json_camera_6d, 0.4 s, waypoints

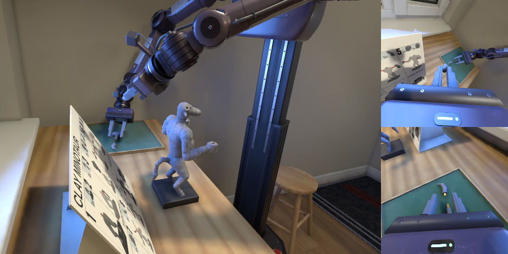R -306 34 1046, -5 87 -48, -100 -7 -3, 37. L -159 -91 676, -66 32 68, 35 -67 66, 11. Base. Camera 474, 8 -93 -36
{"right": {"position": [-0.306, 0.034, 1.046], "rotation": [0.055, -0.482, -0.874, -0.997, -0.069, -0.025], "gripper": 0.037}, "left": {"position": [-0.159, -0.091, 0.676], "rotation": [-0.665, -0.670, -0.330, 0.345, -0.667, 0.660], "gripper": 0.011}, "base": [0.000, 0.000, 0.000]}

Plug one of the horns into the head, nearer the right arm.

{"right": {"position": [-0.306, 0.034, 1.046], "rotation": [0.056, -0.482, -0.875, -0.997, -0.069, -0.025], "gripper": 0.037}, "left": {"position": [-0.052, -0.083, 0.613], "rotation": [-0.535, -0.842, -0.069, 0.634, -0.454, 0.626], "gripper": 0.000}, "base": [0.000, 0.000, 0.000]}
